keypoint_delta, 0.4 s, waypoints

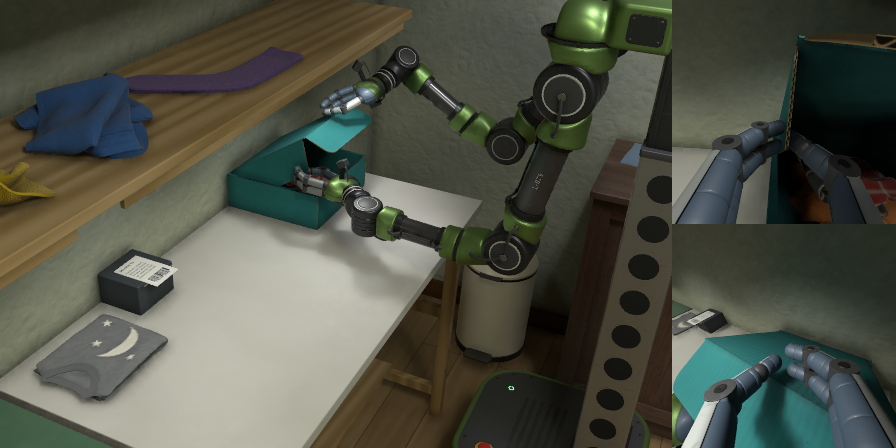R 3 781 1967, -90 41 -14, -15 0 99, 4, tips 0 -11 146, 12 10 146, -12 10 147. L -60 894 1826, -87 -11 49, 49 -1 87, 0, tips 0 8 145, 12 -7 146, -12 -7 147. Base. Camera 1040, 1 49 87, 100 -3 0

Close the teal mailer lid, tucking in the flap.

R500502507508513498507513506t500500500i500501500m500500500 L500500500503500504499501496t500486493i500508496m500520489 B500500500
